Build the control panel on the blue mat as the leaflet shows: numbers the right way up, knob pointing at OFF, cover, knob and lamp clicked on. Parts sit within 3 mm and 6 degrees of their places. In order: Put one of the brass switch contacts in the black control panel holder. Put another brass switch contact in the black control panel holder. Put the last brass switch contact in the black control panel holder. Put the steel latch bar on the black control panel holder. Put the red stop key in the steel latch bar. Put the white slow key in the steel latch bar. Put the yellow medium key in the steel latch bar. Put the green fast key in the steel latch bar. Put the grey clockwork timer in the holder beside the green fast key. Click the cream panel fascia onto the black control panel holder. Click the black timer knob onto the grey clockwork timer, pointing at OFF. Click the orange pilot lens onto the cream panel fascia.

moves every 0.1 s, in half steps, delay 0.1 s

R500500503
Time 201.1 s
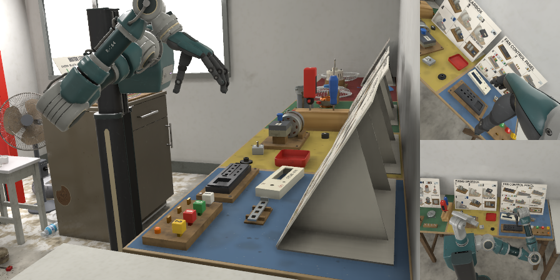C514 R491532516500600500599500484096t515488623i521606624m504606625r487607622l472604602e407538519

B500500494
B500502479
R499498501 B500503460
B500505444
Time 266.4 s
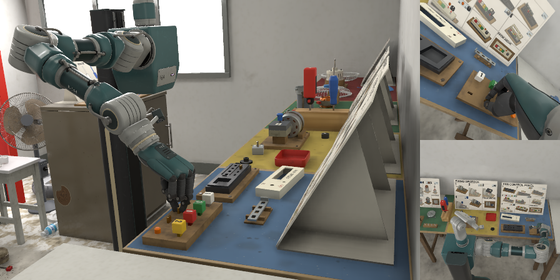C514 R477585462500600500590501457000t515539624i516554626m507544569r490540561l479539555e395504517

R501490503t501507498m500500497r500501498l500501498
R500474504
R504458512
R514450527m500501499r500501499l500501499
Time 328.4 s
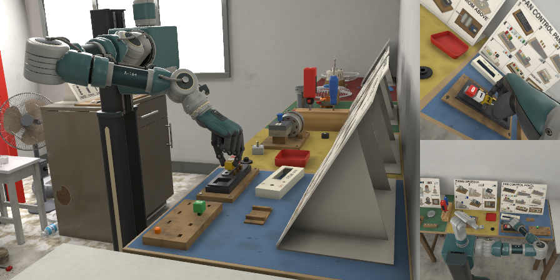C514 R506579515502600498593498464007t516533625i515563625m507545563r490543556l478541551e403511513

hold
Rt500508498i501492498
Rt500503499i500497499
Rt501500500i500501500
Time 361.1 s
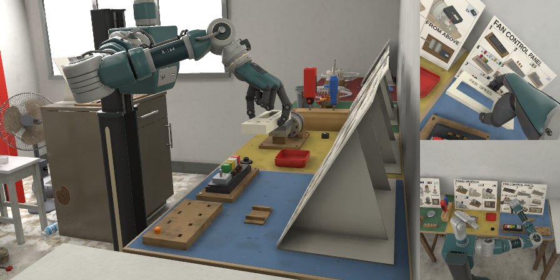C514 R528550506500600499589500454054t515512625i524580625m507580625r490542556l478542551e426521508

R426508514501490503500
R431550514502492501500
R438580514502492501500
R451598512
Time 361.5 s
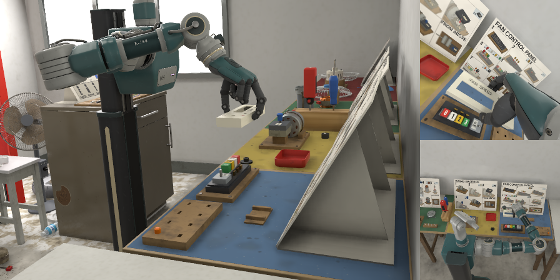C514 R513549508500600499591500459054t515512625i524580625m507580625r490543556l478542551e410513511

R467602508500496500500
R483592506
R491574504
R496550502
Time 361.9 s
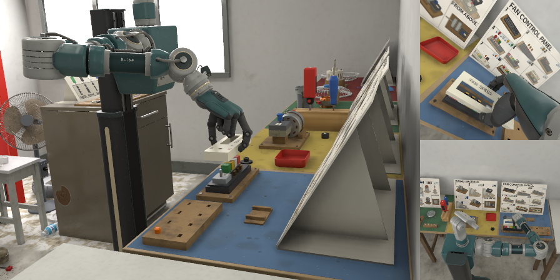C514 R506569509499600499592500462054t515512625i524580625m507580625r490543556l478542551e402509513

R498532503
R498516503
R501508503
hold
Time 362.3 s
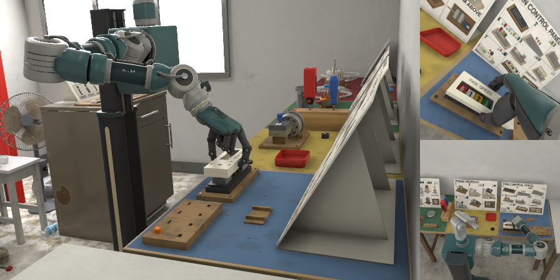C514 R505577509499600499592500462054t515512625i524580625m507580625r490543556l478542551e403510513

hold
R498498503
hold
hold
hold
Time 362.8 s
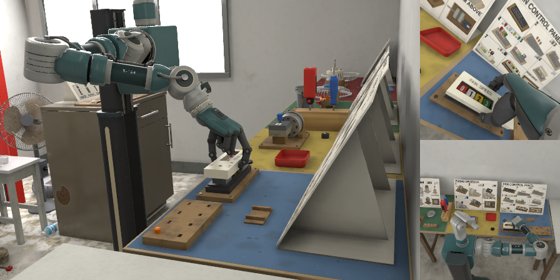C514 R505577509499600499592500462054t515512625i524580625m507580625r490543556l478542551e403510513

R499500502
R501504503503500499500
R501508503
R501510503
R499510502
R499510502
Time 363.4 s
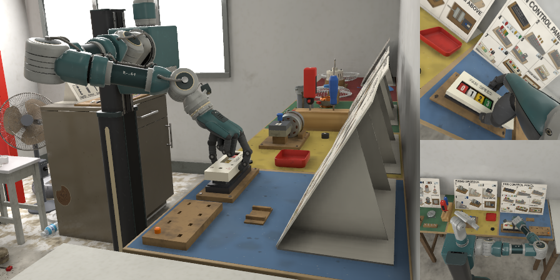C514 R506579509500600500592500462054t515512625i524580625m507580625r490543556l478542551e403511513

R499508502
R501508503
R498508503
R498510503
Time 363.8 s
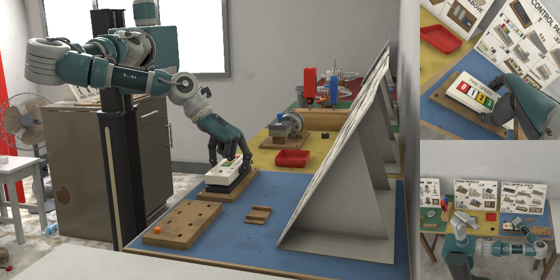C514 R506581509500600500593500462054t515512625i524580625m507580625r490543556l478542551e404511513

R499508502
hold
hold
R498504503t504538490i498481496m499481494
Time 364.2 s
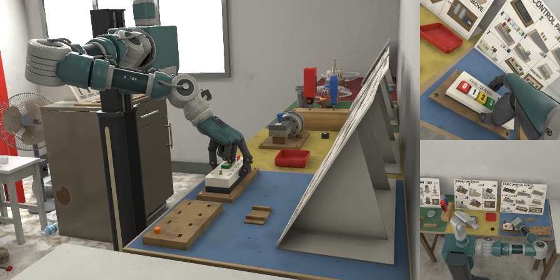C514 R506583509500600500592500462053t515511624i524579625m506579625r490543556l478542551e404512512

R498508503t505545486i498477495m499477493
R498512503t505546486
R498514503i498477495
R498518503m499477493
R498522503
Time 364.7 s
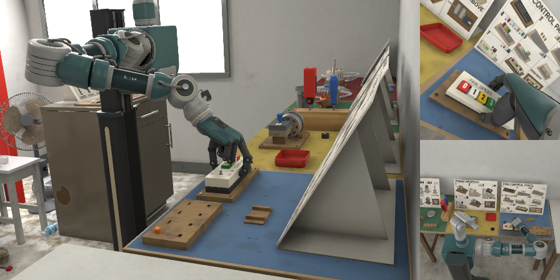C514 R506583509500600499592500462053t515512624i524579625m506579625r490543556l478542551e404512512

R498526503502500501500
R499528502
R498532503
R498534503
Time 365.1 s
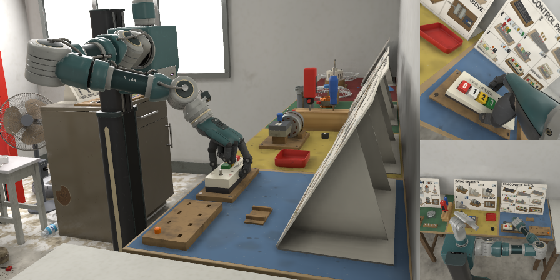C514 R506583509501600500593499462053t515511624i524579625m506579625r490543556l478542551e404512512

R503502499500500500500
hold
hold
hold
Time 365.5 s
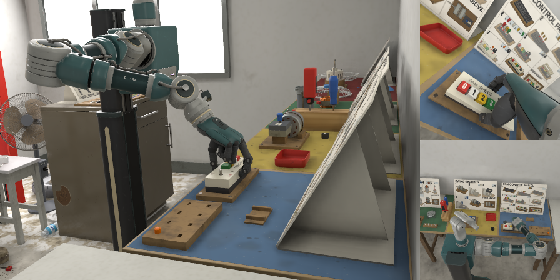C514 R506583509501600500593500462053t515510624i524578625m506578625r490543556l478542551e404512512

hold
hold
R502498501
R502494501
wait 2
Rt502537492i498484497m500484496
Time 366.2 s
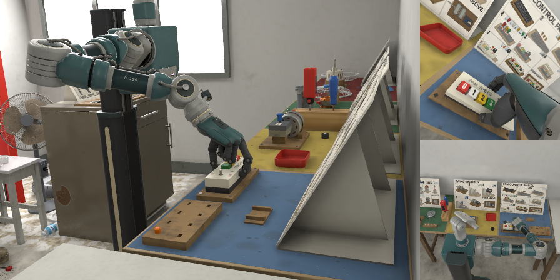C514 R506583509500600500593500462053t515510624i524578625m506578625r490543556l478542551e404512512

Rt501513499i499494499m500494499
Rt500499500i500501500m500501500
Rt500499500i500501500
Rt500499500i500502500m500502500
Rt500499500i500503500m500503500
Rt500496499i500506500m500506500r500499501l500499501
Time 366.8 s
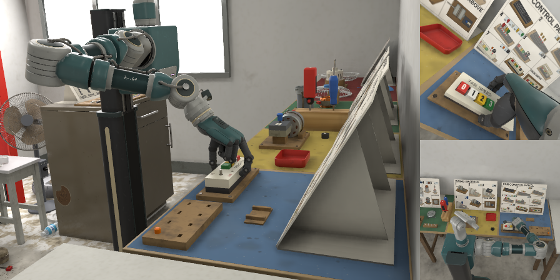C514 R506582509501600500593499462059t515506624i523580625m506580625r490543556l478542551e404512512

Rt500493499i500511500m500511500r500499502
Rt500495500i500508500m500508500r500498506l501498505
Rt500499500r500499504l501499504
Rt500502501r500498507
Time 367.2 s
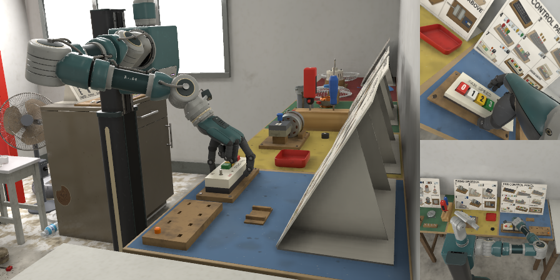C514 R506582509501600500593499462075t515500624i524590625m506590625r490541559l478540554e404512512

Rt500503500r500499505l500500502
hold
Rr500500502l500500502
hold
Rl500500502
